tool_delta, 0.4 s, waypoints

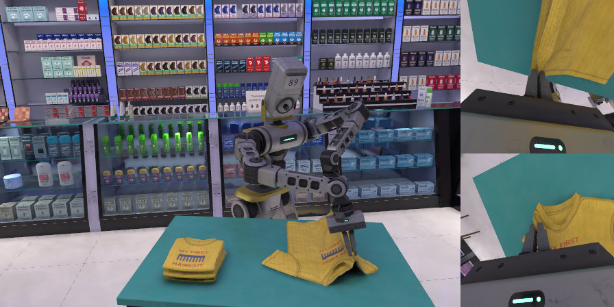R 371 579 1001, 19 95 -24, -96 23 14, 4. L 427 579 1381, 15 99 -3, -98 15 14, 3. Base. Camera 679, -1 24 97, 100 3 0

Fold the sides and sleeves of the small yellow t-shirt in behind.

R505475466512500503497 L497479465508499500498 B500500500
